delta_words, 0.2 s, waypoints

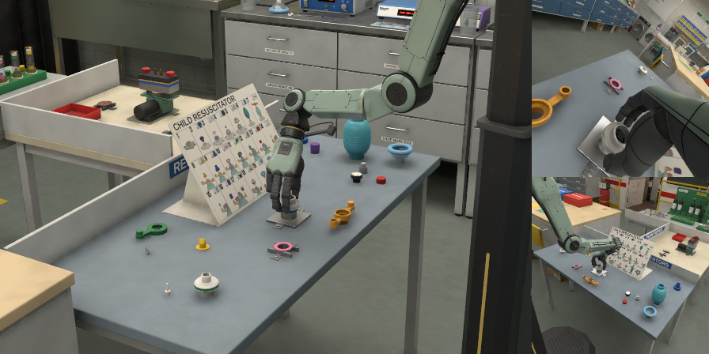R 44 939 2059, -1 100 0, -40 0 -92, 63, tips 20 16 149, 30 97 150, 8 98 150, -13 48 80. Base. Camera 994, -1 39 92, 100 2 0

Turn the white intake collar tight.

R left 1 ccw 25 tipright 1 open 1t500500500i500500500m500500500r500500500
